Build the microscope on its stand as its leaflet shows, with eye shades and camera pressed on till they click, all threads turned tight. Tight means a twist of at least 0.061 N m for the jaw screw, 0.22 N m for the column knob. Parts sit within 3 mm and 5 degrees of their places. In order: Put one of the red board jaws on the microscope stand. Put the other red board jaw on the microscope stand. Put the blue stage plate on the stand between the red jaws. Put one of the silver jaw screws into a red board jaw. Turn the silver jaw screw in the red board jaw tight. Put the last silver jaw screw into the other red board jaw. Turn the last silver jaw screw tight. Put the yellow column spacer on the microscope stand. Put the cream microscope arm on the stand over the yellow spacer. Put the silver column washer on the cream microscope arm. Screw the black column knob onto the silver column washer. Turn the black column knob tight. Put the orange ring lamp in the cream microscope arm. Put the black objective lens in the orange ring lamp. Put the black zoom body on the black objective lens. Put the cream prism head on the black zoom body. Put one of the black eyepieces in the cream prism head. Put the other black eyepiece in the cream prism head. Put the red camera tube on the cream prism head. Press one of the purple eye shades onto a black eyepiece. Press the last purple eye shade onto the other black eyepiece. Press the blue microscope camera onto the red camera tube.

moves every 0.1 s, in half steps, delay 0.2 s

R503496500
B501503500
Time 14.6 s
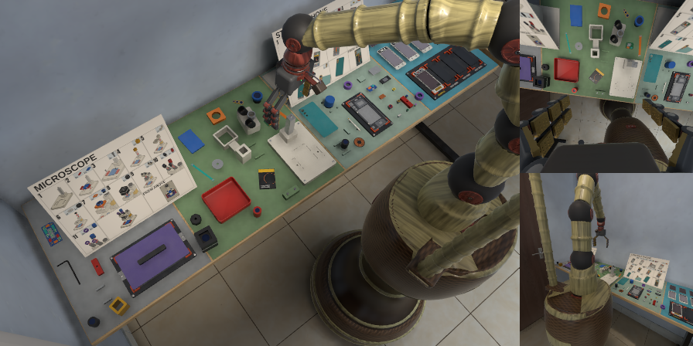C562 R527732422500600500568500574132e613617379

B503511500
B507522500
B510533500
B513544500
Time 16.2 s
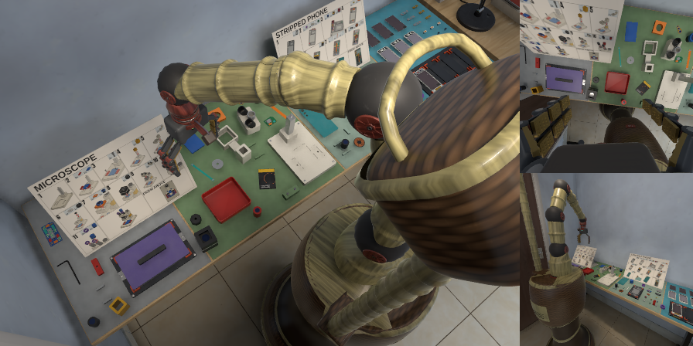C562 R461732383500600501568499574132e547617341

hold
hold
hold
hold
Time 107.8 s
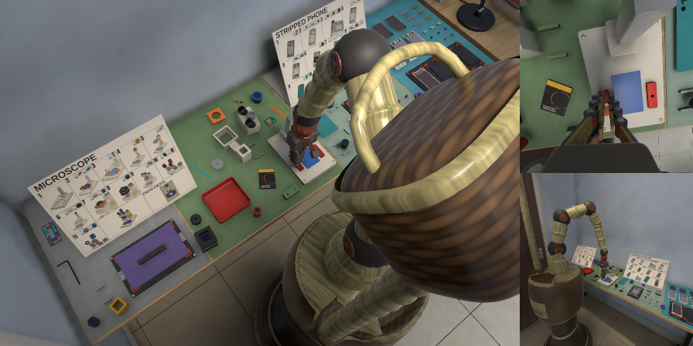C562 R542812427500600500592500539007e553645388

R506498494500618500500
R504498493500618500500
R503498492500618500500
R503498492500618500500
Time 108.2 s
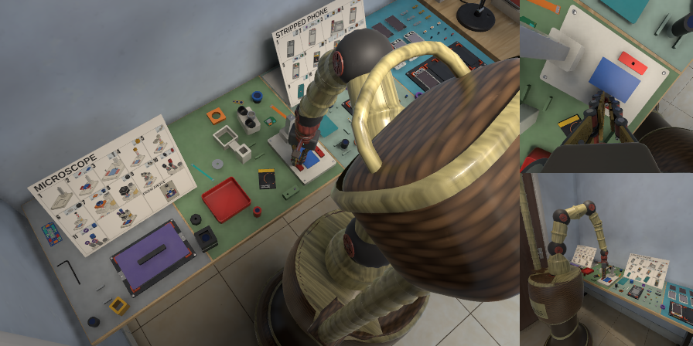C562 R544812427500600500585500448007e554645388

R502498490500618500500
R502498493501600501500
R500498494501558501500
hold
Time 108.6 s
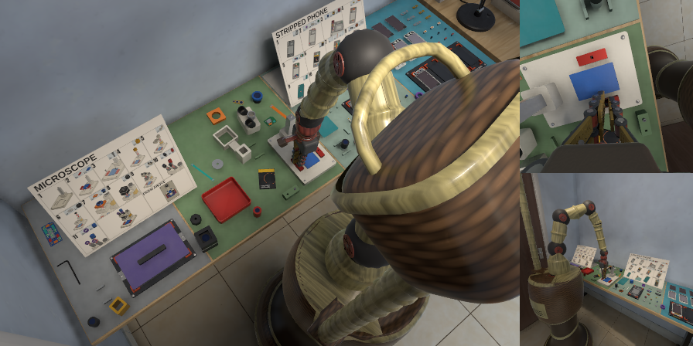C562 R544812426500600501523501403006e554645387

hold
R500498494499532501500
R500498494499558501500
R500498494500546500500
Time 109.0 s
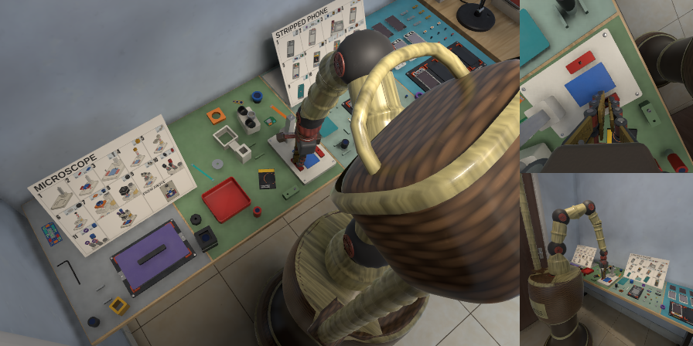C562 R544812425500600501507501400006e555645387

hold
R500498497500504500500
hold
hold
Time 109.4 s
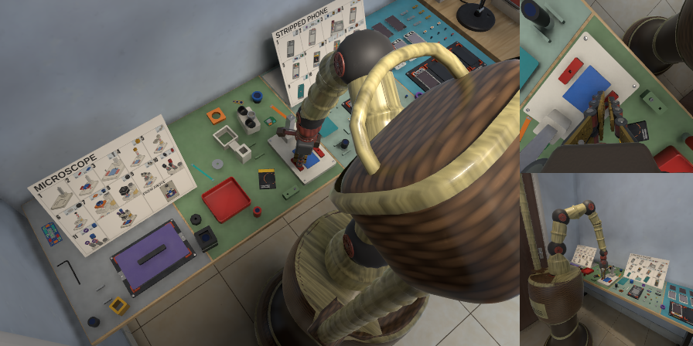C562 R544812425500600501487501401006e555645387

R500498494500530500500
R499498493500556500500
R499498493500548500500
hold
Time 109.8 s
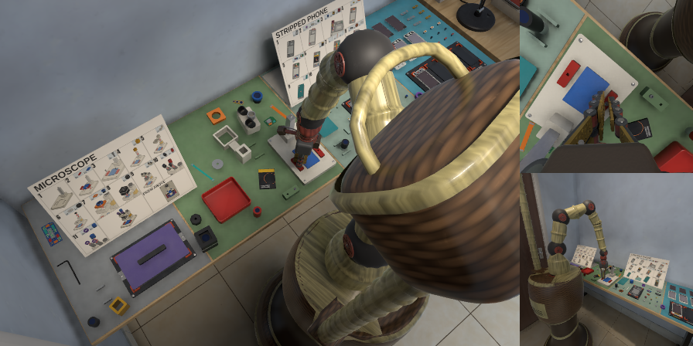C562 R544812425500600501468500405007e555645387

hold
hold
R500498497500500500511
hold
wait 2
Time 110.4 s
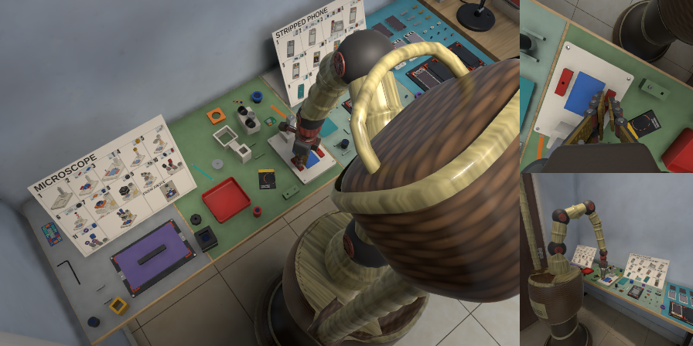C562 R544812425500600501459500409007e555645387

hold
hold
hold
hold
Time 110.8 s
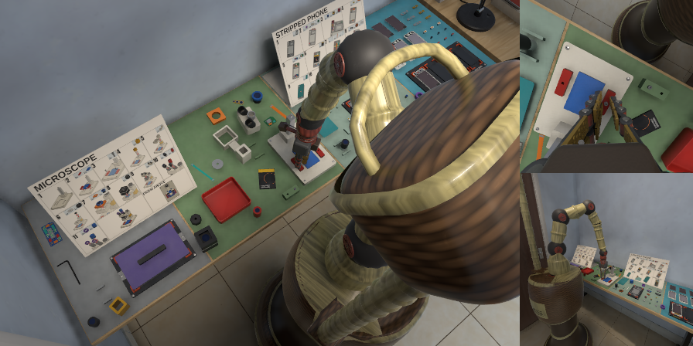C562 R544812424500600500459500409017e555645387

R500480494500488500500
R500462492500472500500
R497458489501450501500
R497472486500432500500
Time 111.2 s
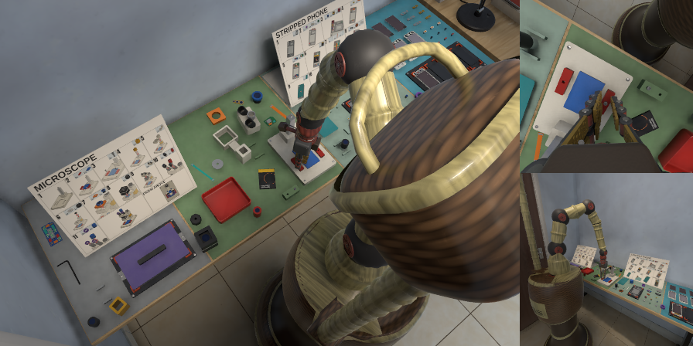C562 R544808424500600500467500406018e555642384

R497484486500422500500
R497488486500420500500
R499490484500420500500
R499490484500420500500
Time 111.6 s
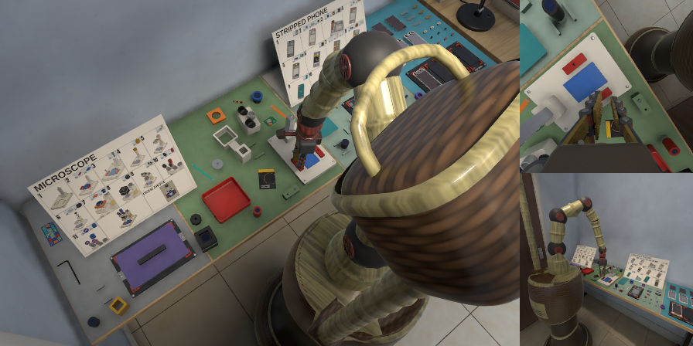C562 R543805421499600500518500402018e556639380

R498492483500420500500
R498494483500420500500
R499494484501420499500
R497494486500422500500
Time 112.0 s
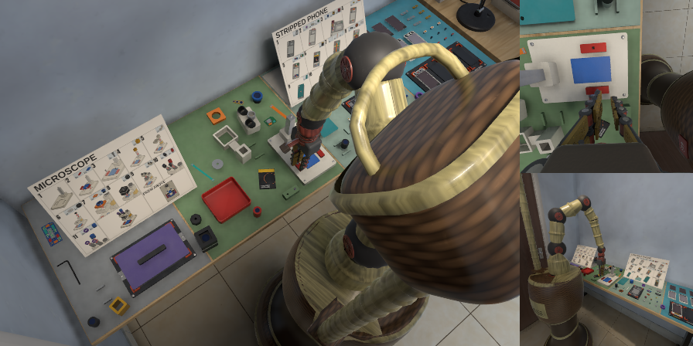C562 R543803418500600500569500427018e556638378

R497494486500422500500
R499496484500420500500
R499496484500420500500
R499496484500420500500
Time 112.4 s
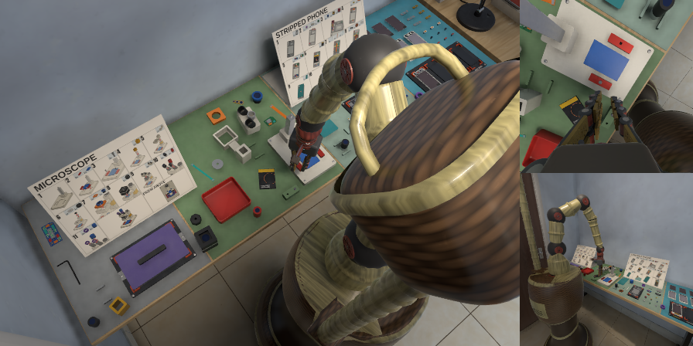C562 R542803416500600500597500475018e555637376

R499498484500420500500
R499498484500420500500
R497496486500422500500
R497496486500422500500
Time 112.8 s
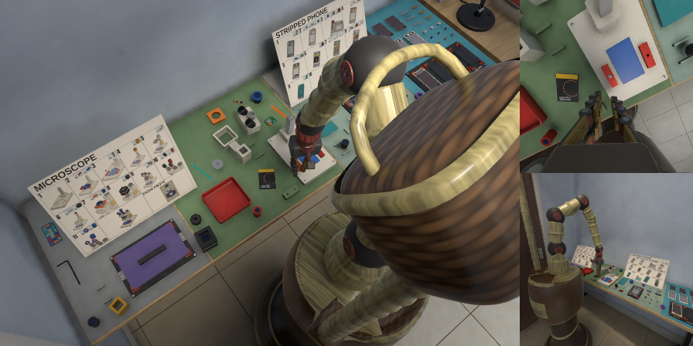C562 R542803413500600500595500532018e555636375

R498498483500420500500
R498498483500420500500
R499496484500420500500
R499496487500420500500
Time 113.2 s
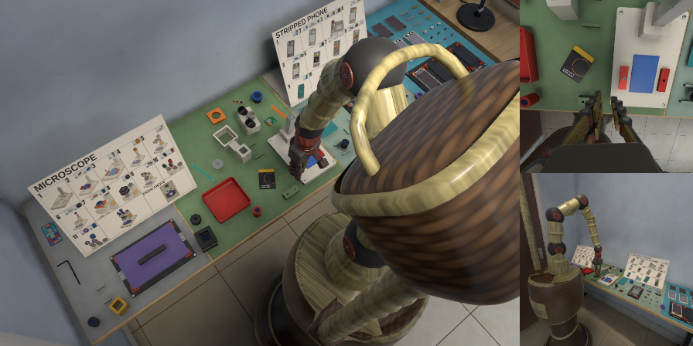C562 R541803410500600500563500578018e554636373

R499496487500422500500
R497498486500422500500
R499498484501420501500
R499498484500420500500
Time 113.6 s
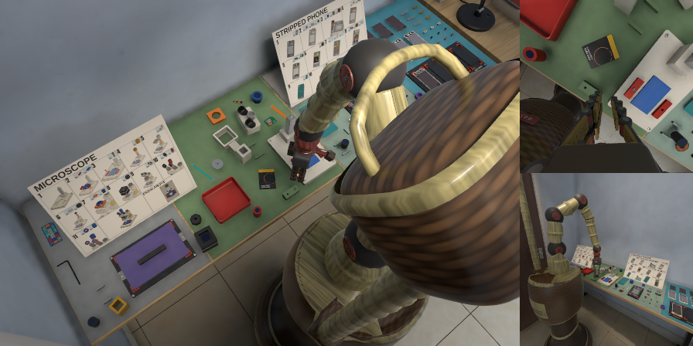C562 R541803408500600500519500598018e554636372

R499498484500420500500
R499498484500420500500
R499500484500422500500
R499500484500422500500
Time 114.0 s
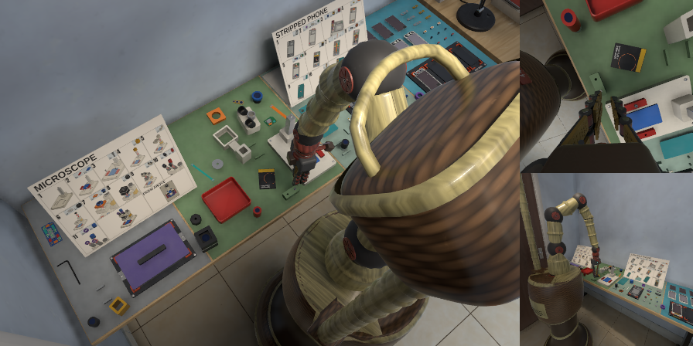C562 R540803405500600500456500590018e554635371

R499500484500420500500
R499502484500420500500
R499504484500420500500
R497508486500424500500
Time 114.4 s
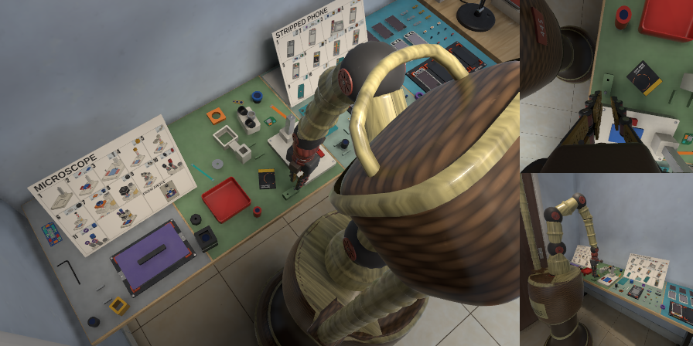C562 R540803402500600500415500553018e553635370

R499516490500438500500
R500522492500454500500
R500516494500474500500
R502504496
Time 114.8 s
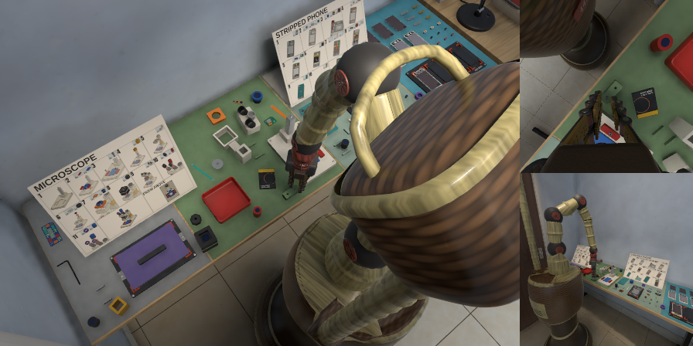C562 R540806400501600500401500513018e552636371

hold
hold
R501512499500502500496
R501524499
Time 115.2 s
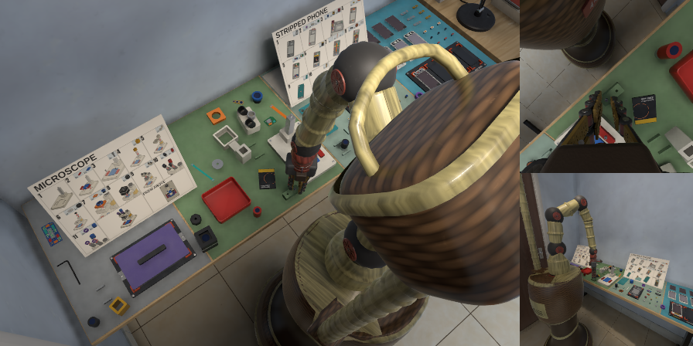C562 R540808399501600500400501506018e551638372

R501528499499500501500
R500522500
R501512499501500501500
hold
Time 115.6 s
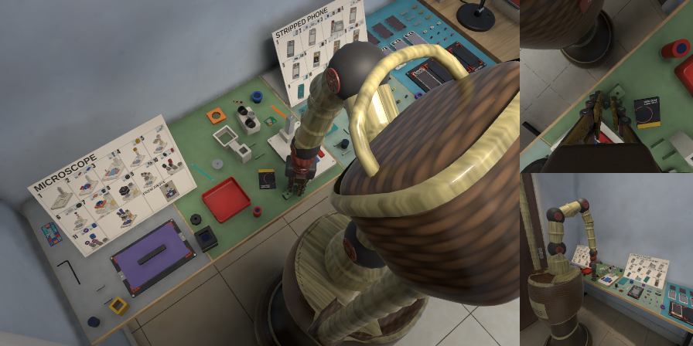C562 R539813399500600499400500506014e549642377

hold
hold
hold
R501498501
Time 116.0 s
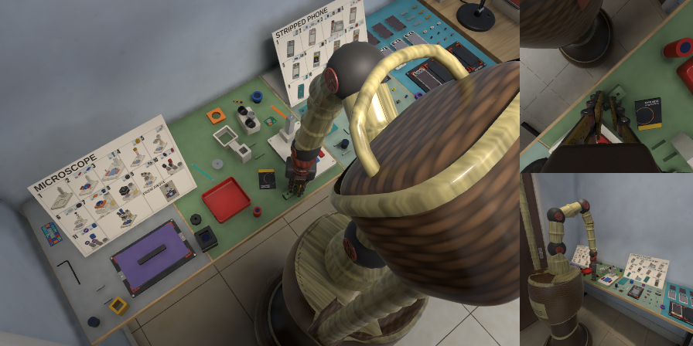C562 R540814399500600500400500506014e549642377

hold
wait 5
R503500500
hold
hold
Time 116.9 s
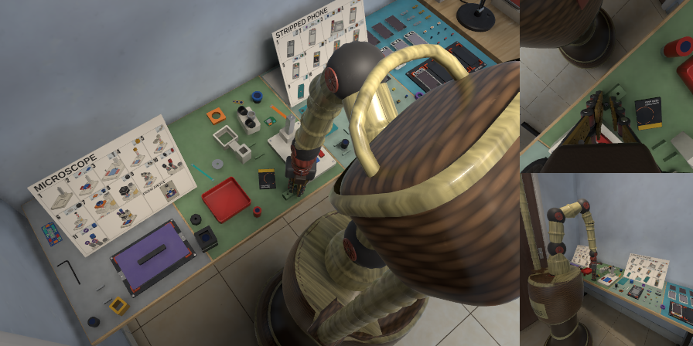C562 R540814400500600500400500506014e549643377

R501500499500500500493
R501500499500500500493
R501500499500500500493
hold
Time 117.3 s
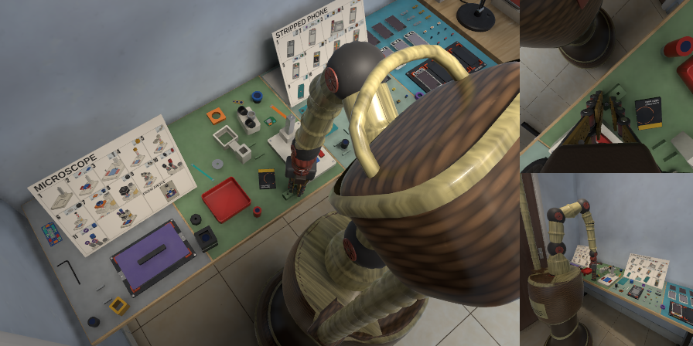C562 R540814400500600500400500506014e549643377

hold
R501498499500500500488
R501498499
hold
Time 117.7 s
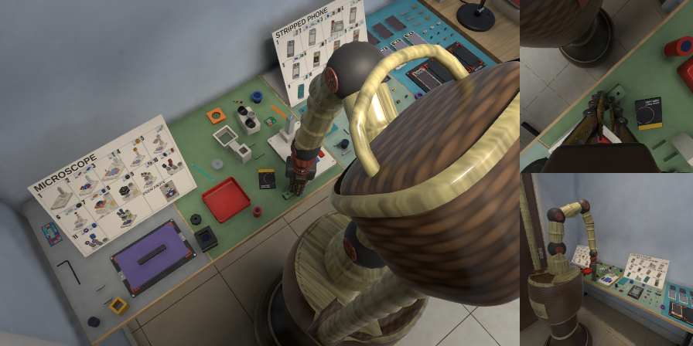C562 R540814400500600500400500506008e549643378

hold
hold
hold
hold
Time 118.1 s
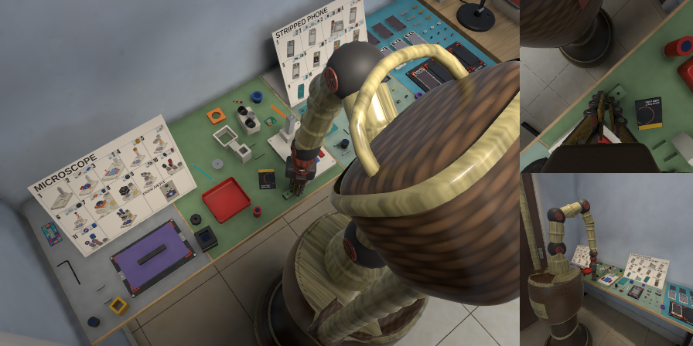C562 R540814400500600500400500506007e549643378

R501474499
R504452502
R515436522500502500500
R530438546
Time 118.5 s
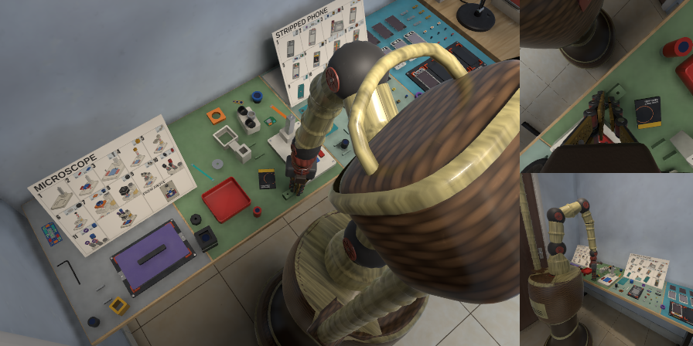C562 R540811400500600500400500506007e550642376

R545456576500504500500
R555478595500504500500
R560494603500506500500
R560498603
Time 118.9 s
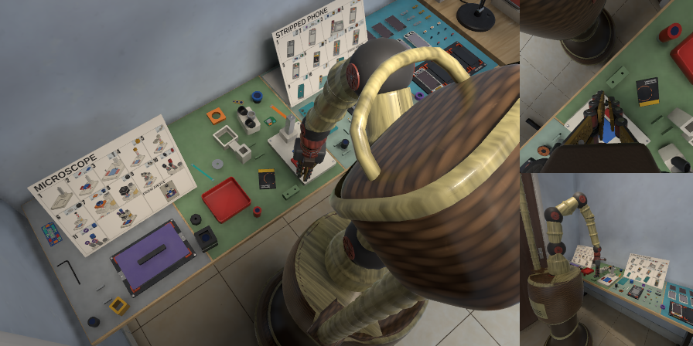C562 R548801413499600500400499509007e559635374

R559502596501504499500
R555508586501504499500
R538520560
R519528532503502497500
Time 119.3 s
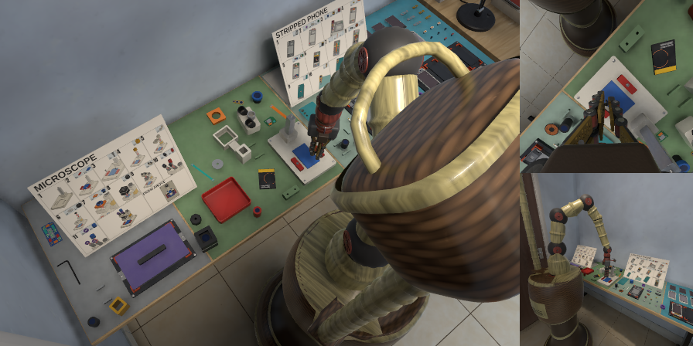C562 R560802433499600499401499512007e566640385

R505522509
hold
hold
hold
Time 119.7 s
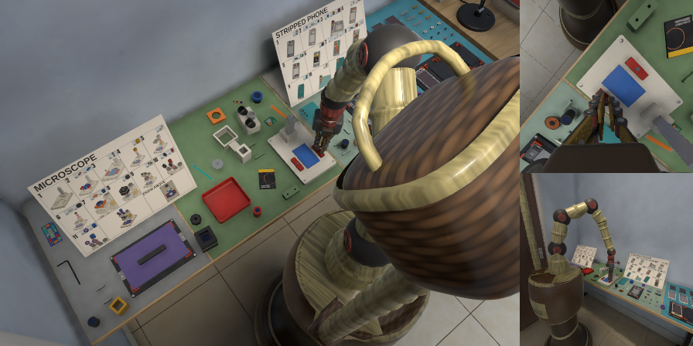C562 R562806438500600500401500513007e566644389

R502500496
R500504497
R500506497503500500500
R500504497
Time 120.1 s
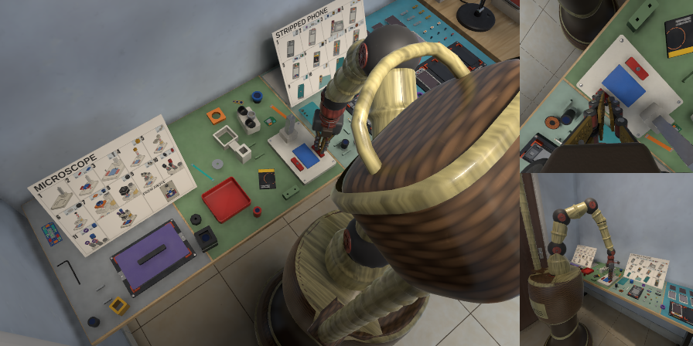C562 R562807438500600500401500513007e566644390

R500504497
R500504497
hold
Re497502517
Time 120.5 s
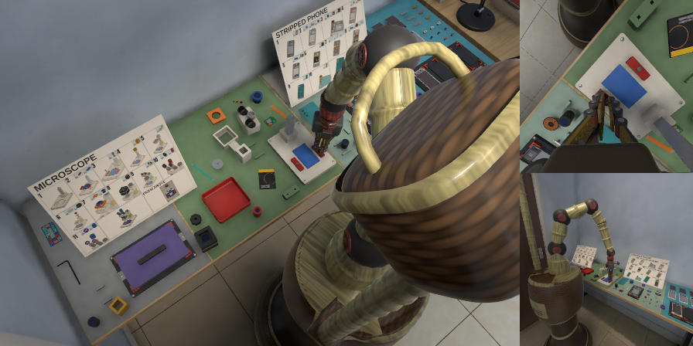C562 R562808438500600501401500513007e566645390

hold
R500498497
hold
R500504497
